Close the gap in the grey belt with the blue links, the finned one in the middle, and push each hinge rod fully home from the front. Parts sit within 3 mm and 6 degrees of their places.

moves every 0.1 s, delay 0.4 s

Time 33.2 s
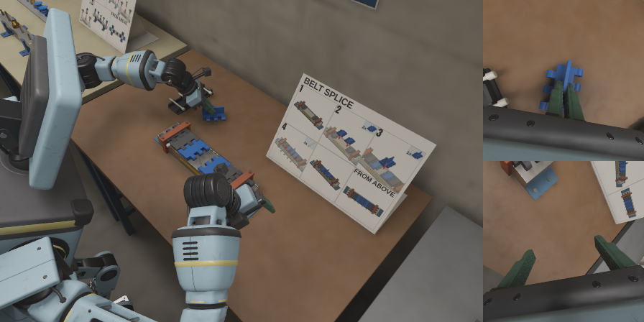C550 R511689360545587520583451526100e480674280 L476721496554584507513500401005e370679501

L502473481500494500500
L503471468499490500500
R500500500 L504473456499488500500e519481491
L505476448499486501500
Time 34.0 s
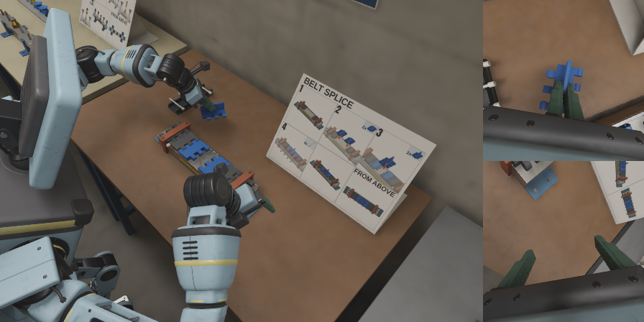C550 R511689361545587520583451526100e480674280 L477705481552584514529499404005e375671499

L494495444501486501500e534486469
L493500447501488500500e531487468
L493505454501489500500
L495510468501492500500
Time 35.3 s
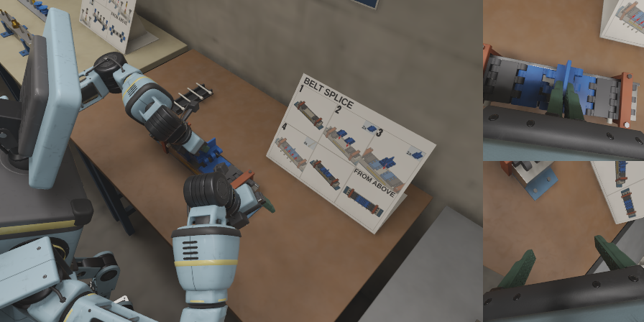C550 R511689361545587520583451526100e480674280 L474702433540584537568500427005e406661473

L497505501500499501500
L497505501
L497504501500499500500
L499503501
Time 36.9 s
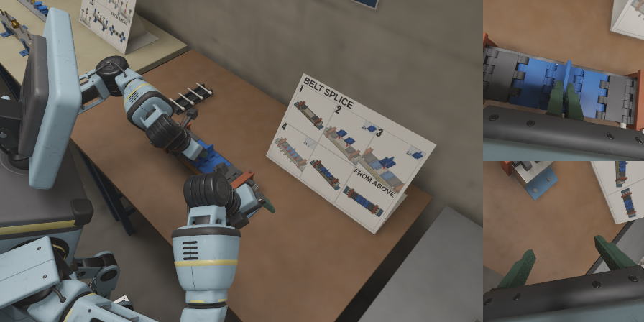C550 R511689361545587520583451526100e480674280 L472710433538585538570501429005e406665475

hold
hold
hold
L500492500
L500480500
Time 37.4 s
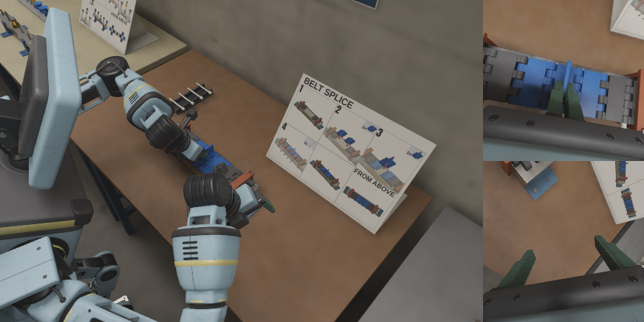C550 R511689360545587520583451526100e480674280 L472710433538584538570500429008e406665475

L498474505502504502500
L493477513505511506500
L487484527507519509504
L481493541509524511500
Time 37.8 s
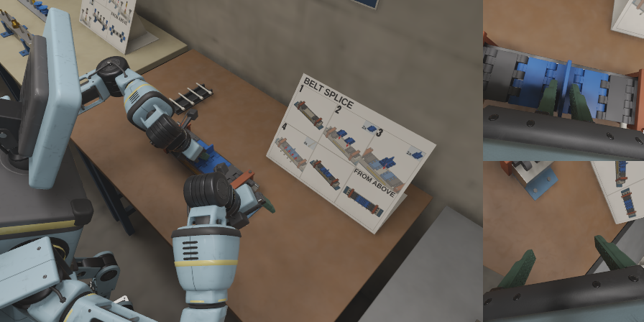C550 R511689361545587520583451526100e480674280 L472709433538585537570500429022e406665475

L478500550511527513500
L477503554512529513500
L476504555513531514500e453500532
L476505555514533515500e453500527
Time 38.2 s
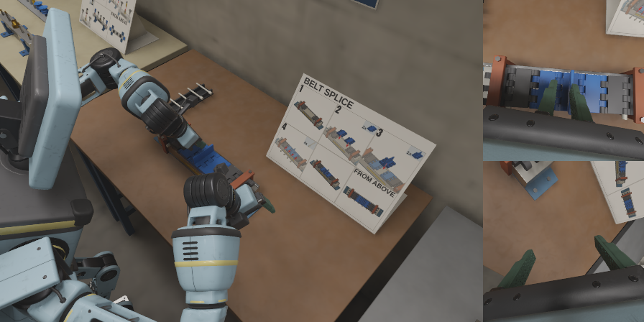C550 R511689360545587520583451526100e480674280 L469699439537585537557510419023e401659479

L476506555513533515500e453502523
L476509554512533515500e453505520
L477513551511531515500
L480519546509529514500
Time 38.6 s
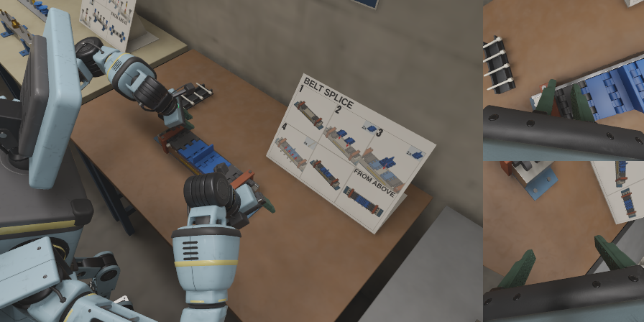C550 R511689361545587520583451526100e480674280 L459700462536586536514533407026e382659494

L487520536506524512500
L495519523504517509500
L500514511503510505500
hold
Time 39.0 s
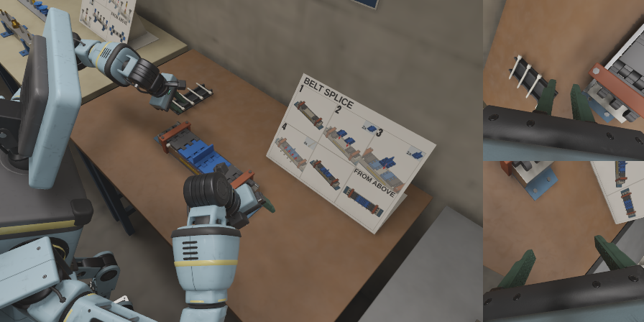C550 R511689361545587520583451526100e480674280 L448704485534588534462546420026e362661502

hold
hold
L502507503
L504515506
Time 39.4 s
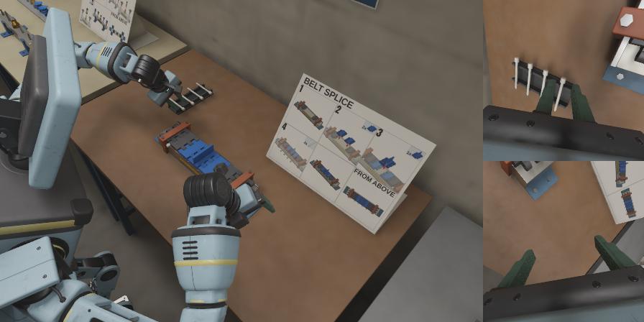C550 R511689361545587520583451526100e480674280 L445712496531590531436544437026e356665505

L505521507
L506521507
L505517506
L504511504500500500500
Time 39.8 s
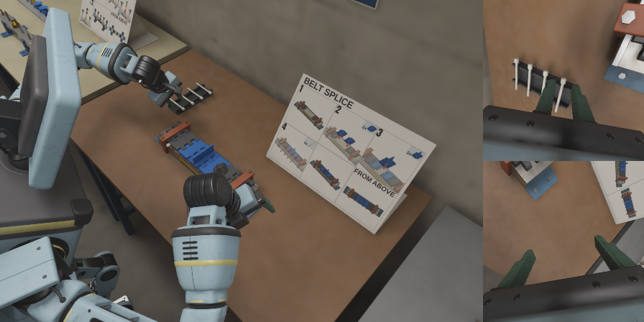C550 R511689360545587520583451526100e480674280 L445713496531590531436544437026e356666505

L502506502
hold
hold
L500499500500500500474
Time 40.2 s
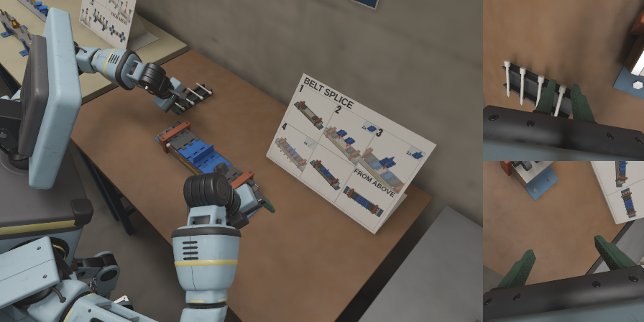C550 R511689361545587520583451526100e480674280 L448722500531590531436544437026e357669505

hold
hold
hold
hold
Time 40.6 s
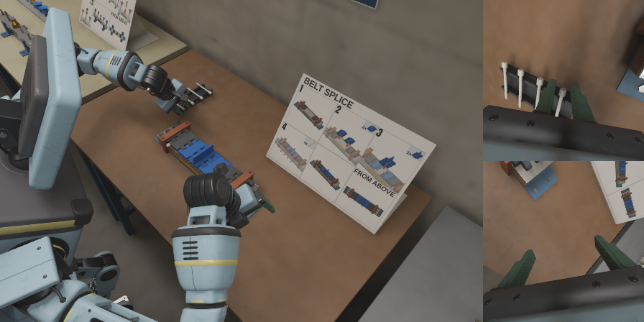C550 R511689360545587520583451526100e480674280 L448723500531590531436544437026e358670505

hold
L500494500
L500487498500501500500
L498480492500507500500e494490501
L495476483501515499500e487489501
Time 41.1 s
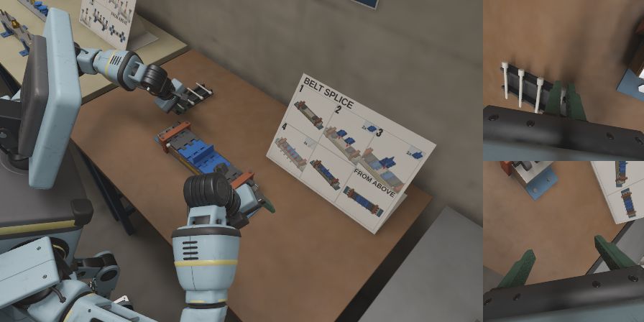C550 R511689360545587520583451526100e480674280 L448723500531590531436544437010e358670505

L490475468502522499500e486490501
L487475455502526499500
R500500500 L487477448502529500500
L487481444501531501500
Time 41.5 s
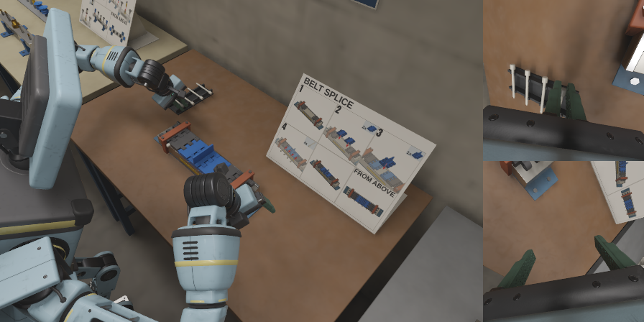C550 R511689360545587520583451526100e480674280 L448717498533590529432544442010e357668505

L488486441500533501500
L489490439500534502500e506491498
L490495437500534502500
L490501437499532502500
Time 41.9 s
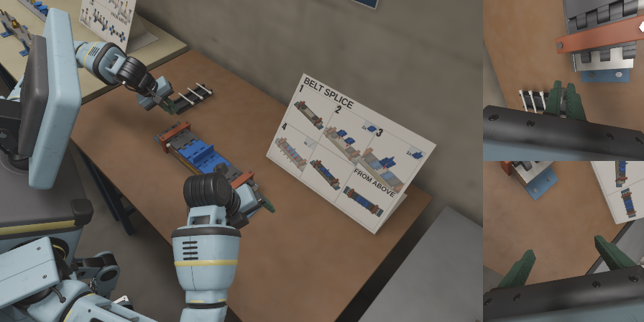C550 R511689360545587520583451526100e480674280 L442706478544588516415547475010e351664505

L489507438499531502500
L489511440499529502500
L491516445499527502500e530504493
L493518453498524501500e527504492
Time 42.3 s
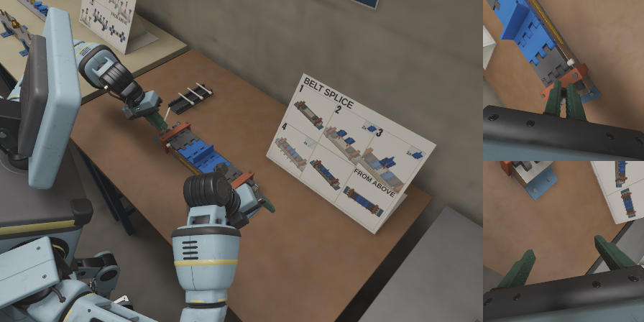C550 R511689361545587520583451526100e480674280 L438703452545589494413545519010e353661504

L497518471498519501500e518509495
L501515487499514500500
L502509496499508500500
hold
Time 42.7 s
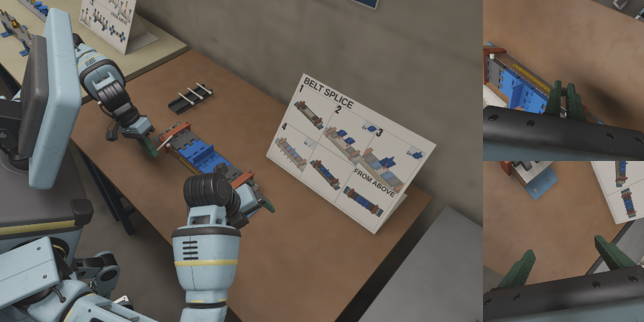C550 R511689360545587520583451526100e480674280 L433708427536590476427543553010e365662502

hold
L500501500
L501503501
L501505501
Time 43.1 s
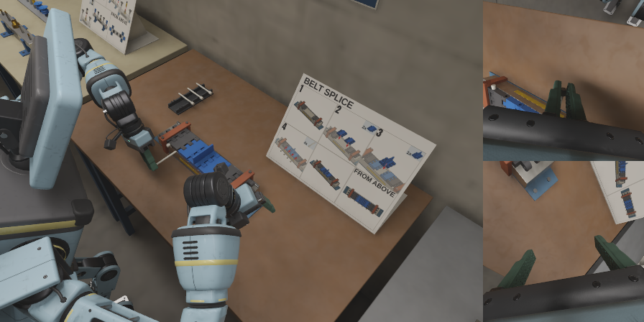C550 R511689361545587520583451526100e480674280 L433713421531590469437544564010e371665500

L501505501
L501505501
L502505501
L502504501
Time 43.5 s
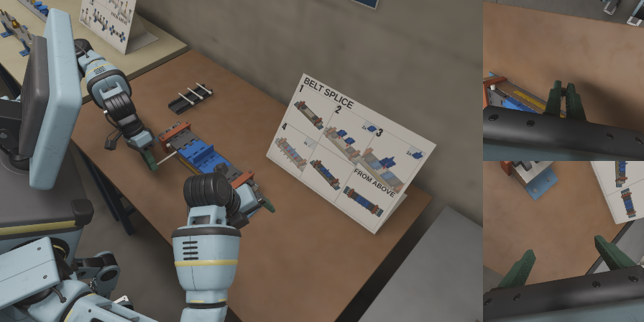C550 R511689361545587520583451526100e480674280 L433714421531590469437544564010e371666500

L502502501
L502500502
L503500503
L504500504
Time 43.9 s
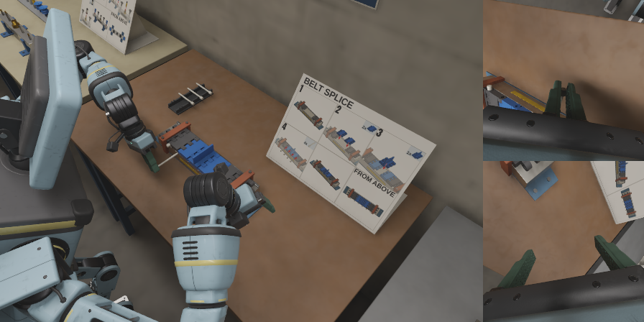C550 R511689361545587520583451526100e480674280 L434716422531590469437544564010e371667501

L504500505
L504500505
L503500503
L502500501
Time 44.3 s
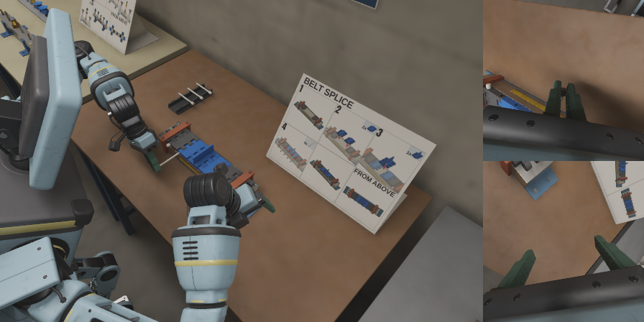C550 R511689361545587520583451526100e480674280 L435716423531590469437544564010e371668501

hold
hold
L505500505
L510500510500501500500
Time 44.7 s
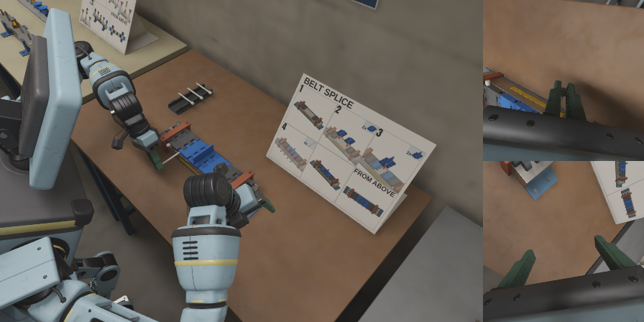C550 R511689361545587520583451526100e480674280 L437716424531590469437544564010e370668501

L513500514
L514500514
L515500514
L514500514e501497499
L513500514e501496499
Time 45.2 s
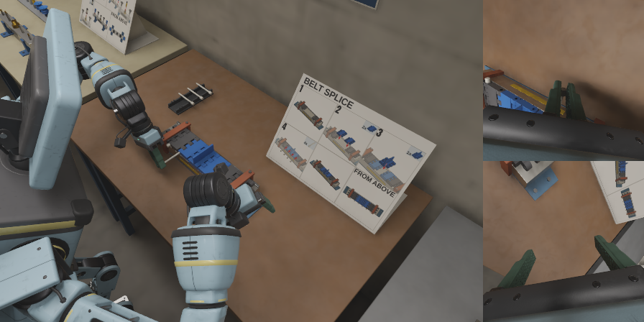C550 R511689360545587520583451526100e480674280 L439716427531590469438544564010e370668501

L512500512e502499499
L509500509501500500500e503503499
L507500507e504501498
hold
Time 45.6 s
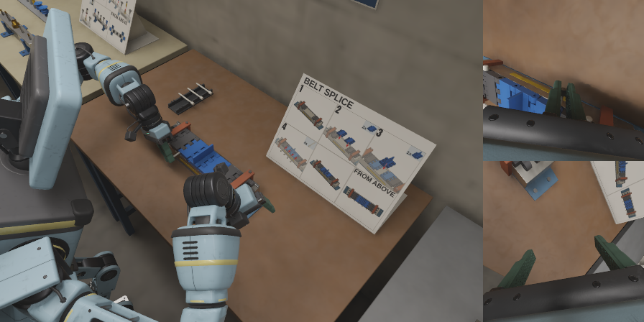C550 R511689361545587520583451526100e480674280 L445716433531590468438544564010e370669501

L501500501
hold
hold
L501500501500500500515
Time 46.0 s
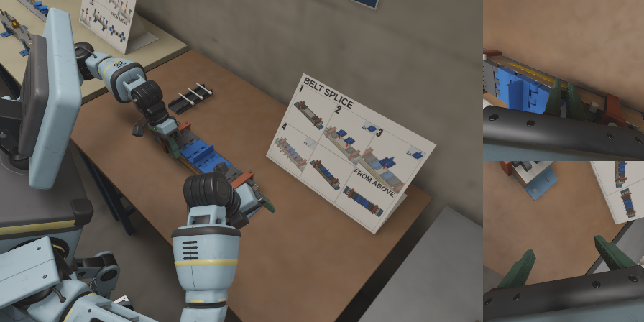C550 R511689361545587520583451526100e480674280 L449716437531590469438544565010e371669500

hold
hold
hold
L498498503
L494491503
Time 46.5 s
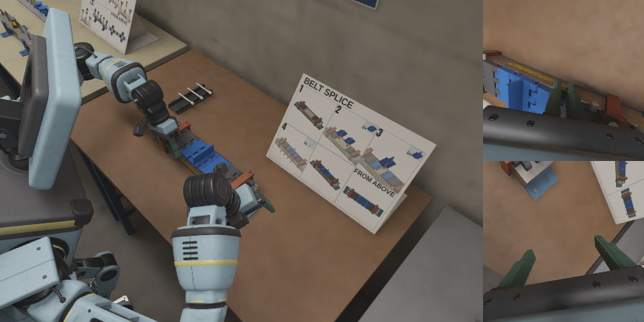C550 R511689360545587520583451526100e480674280 L449716437530590469438544565012e371669500

L491481508501493499500
L491475518503483498500
L495475531505474497504
L500478545506467497500
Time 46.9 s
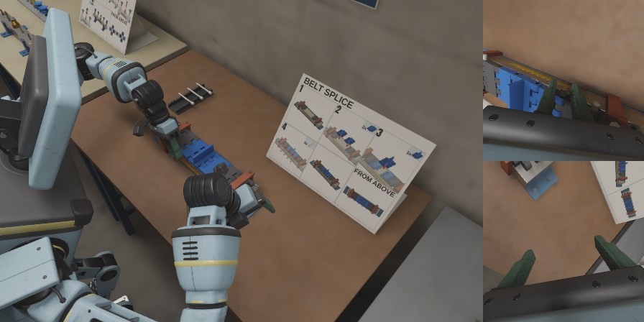C550 R511689360545587520583451526100e480674280 L449716437530590469438544565024e371669500

L504485553506464498500e484486502
L506492555505463498500e490488500
L507499554505462499500
L506504554505461500500
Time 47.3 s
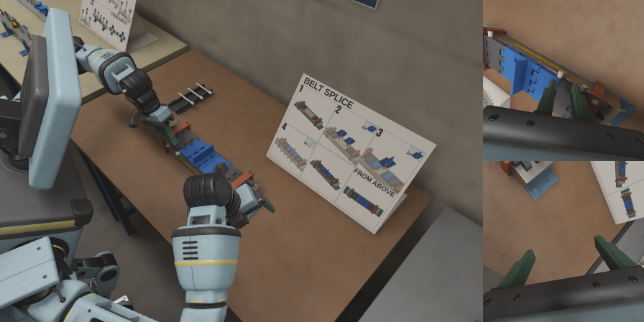C550 R511689361545587520583451526100e480674280 L446706445539590480426543551025e364664502

L506509555504461500500
L507513557504462501503
L507518556503463502500
L508521552503466502494e521503494
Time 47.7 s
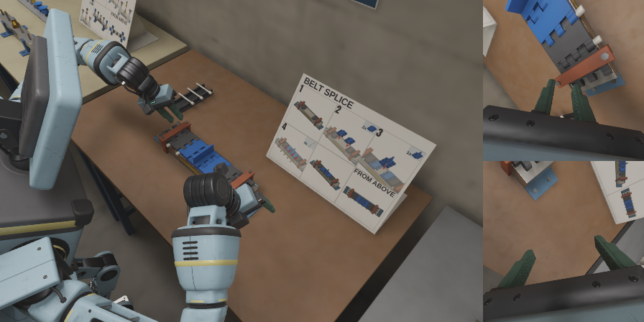C550 R511689361545587520583451526100e480674280 L448702468543589511410543507029e360659503

L507521541503472502500
L506518526502481501500
L504514512501489501500
L502506504
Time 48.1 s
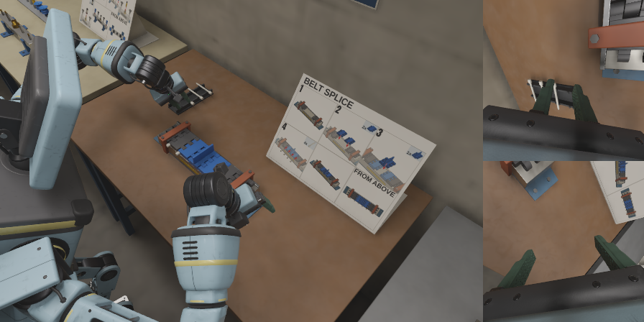C550 R511689361545587520583451526100e480674280 L451707492528589536419542459032e365661502

hold
L500500500
hold
L502506502
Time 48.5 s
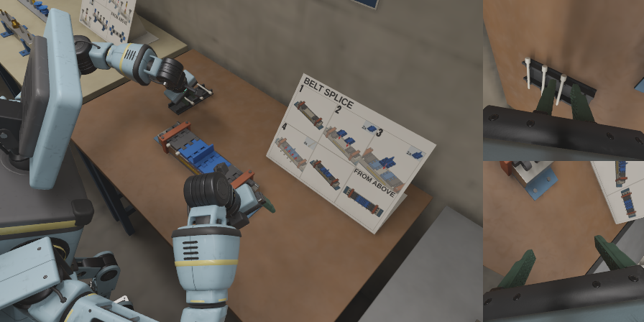C550 R511689361545587520583451526100e480674280 L453715505513588545435542437026e372663499

L505515505500499499500
L506519506
L506517506
L504511504
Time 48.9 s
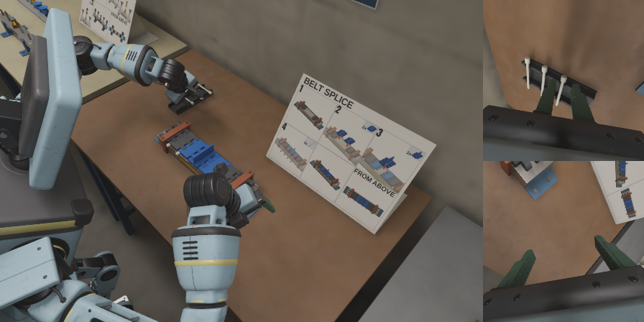C550 R511689361545587520583451526100e480674280 L454715505513588546435542437026e372663499

L502505501
hold
hold
L500500500500500500474
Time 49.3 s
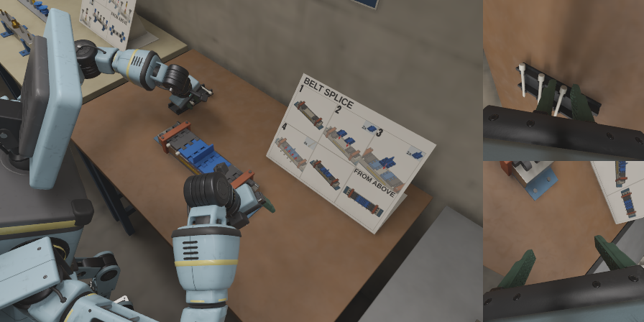C550 R511689361545587520583451526100e480674280 L456722508513588546436542436026e374666499

hold
hold
hold
hold
hold
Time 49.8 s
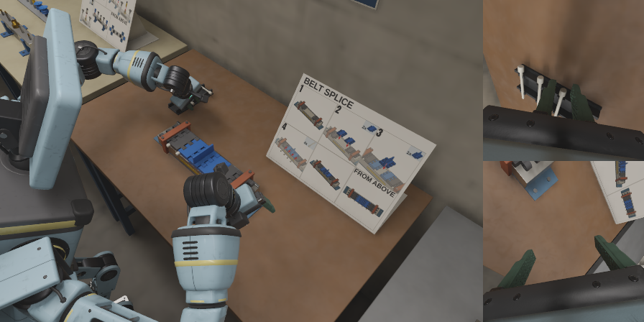C550 R511689361545587520583451526100e480674280 L456723508513588546436543436025e375667499

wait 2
L499494500
L499487499500501500500
L498480491501508501500
L495476480502515502500
L491474465502522502500
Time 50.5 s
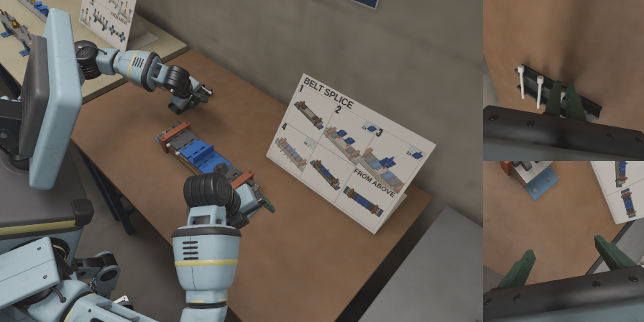C550 R511689361545587520583451526100e480674280 L456723508513588546436543436010e375667499

L488475452501526502500
L487479444500528502500e487486502
L488481440499529501500
L489485439498530500500
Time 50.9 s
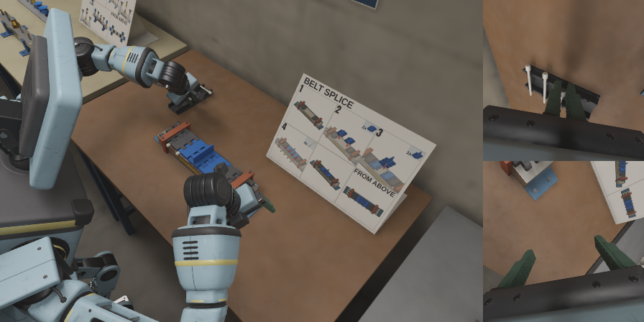C550 R511689361545587520583451526100e480674280 L455715504517587545428543445010e372663500

L490488437497531500500
L491491436496530499500
L492495435496528498500e507495496
L492500434496526498500e513495494
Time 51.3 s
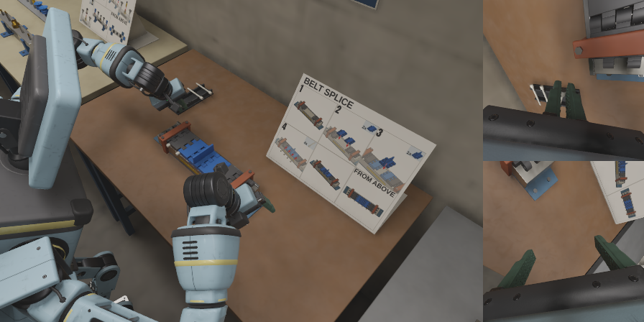C550 R511689361545587520583451526100e480674280 L450705481533587536412542479010e366658501

L492504434497525498500
L492510435498524499500
L492515436499522500500
L494519443501520501500e536503482
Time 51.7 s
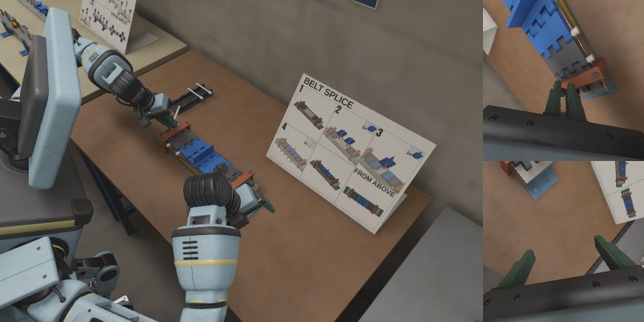C550 R511689361545587520583451526100e480674280 L446701454546588515412543517010e367656500

L496523452502519501500e533505482
L501522471502515501500e522508488
L504518489502511501500
L504510498
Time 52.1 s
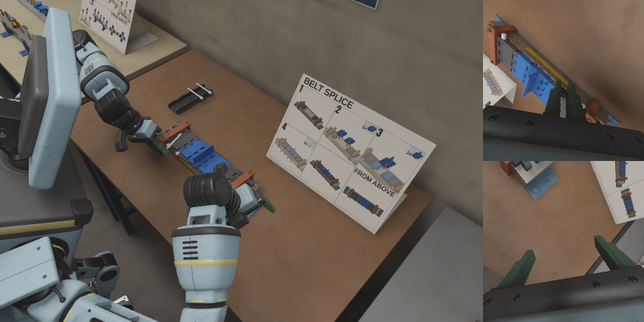C550 R511689361545587520583451526100e480674280 L442705426549587496423545545010e378656495

L501503500
L500500500500500500500
hold
L500501501
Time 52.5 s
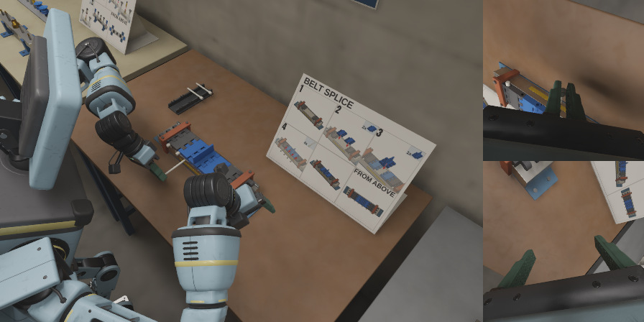C550 R511689360545587520583451526100e480674280 L442714412546588488435542563010e388659490

L500502502
L501504503
L501504503
L502502502
L502500502
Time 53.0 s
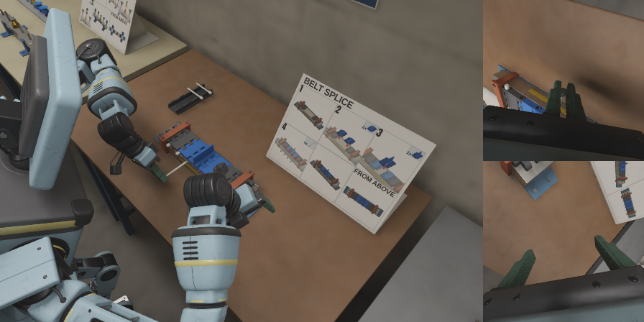C550 R511689361545587520583451526100e480674280 L442715412545588487436542564010e388660490

L503500503
L504500504
L504500504
L504500504
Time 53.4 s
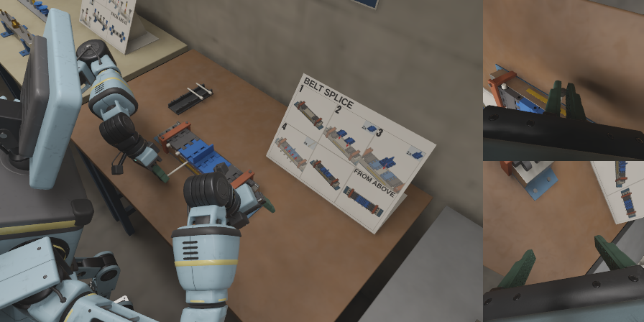C550 R511689361545587520583451526100e480674280 L443716413545588487436542564010e388661490

L504500504
L503500503
hold
hold
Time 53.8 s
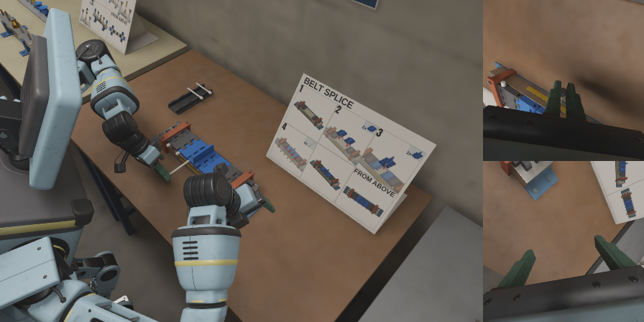C550 R511689361545587520583451526100e480674280 L445716415546588487436542564010e387661491

L501500501
L505500505
L510500510
L513500513500501500500
L514500514
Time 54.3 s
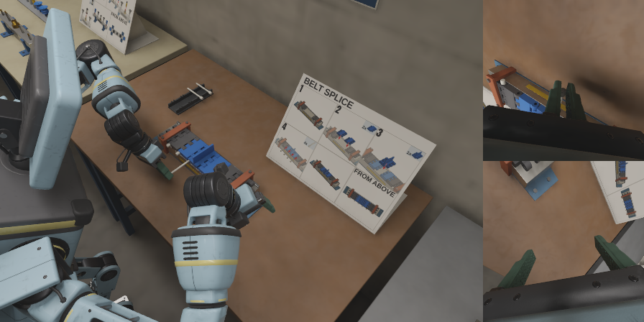C550 R511689361545587520583451526100e480674280 L446716416546588487436542564009e387661491

L514500514
L514500514
L514500514e497500502
L513500513e498499501
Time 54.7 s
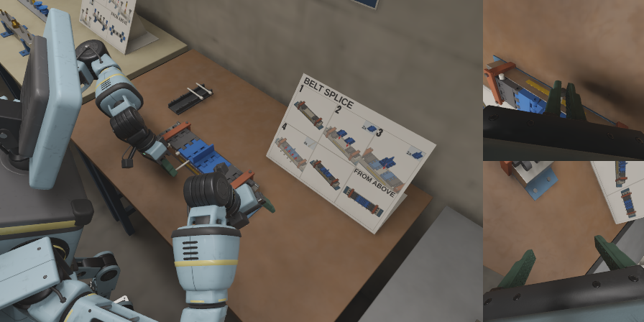C550 R511689361545587520583451526100e480674280 L449716420545588487436542565009e385662493

L509500509e499500500
L505501506
L503500503
hold
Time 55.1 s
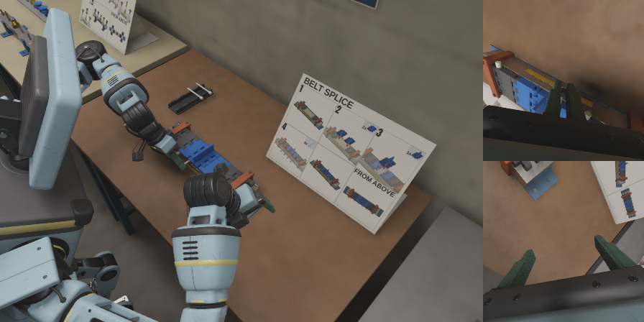C550 R511689361545587520583451526100e480674280 L455716426545588487437542565009e384663494

hold
hold
hold
hold
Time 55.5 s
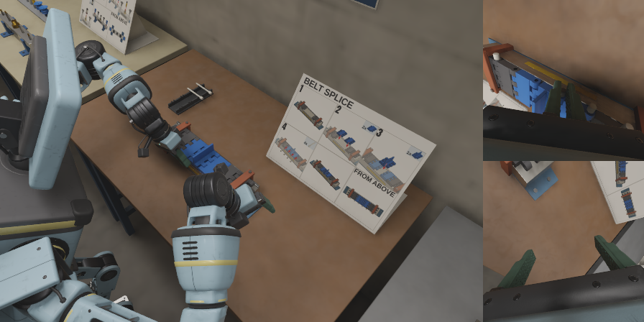C550 R511689360545587520583451526100e480674280 L458716428545588486437542565009e383664494

hold
hold
hold
hold
hold
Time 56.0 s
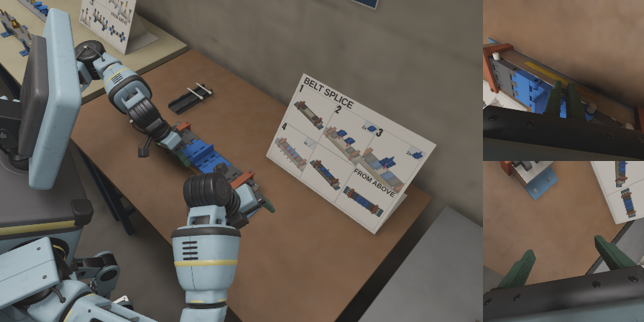C550 R511689360545587520583451526100e480674280 L458716428545588487437542565010e383663494

L500500500500500500500
hold
hold
hold
L500500500500500500515
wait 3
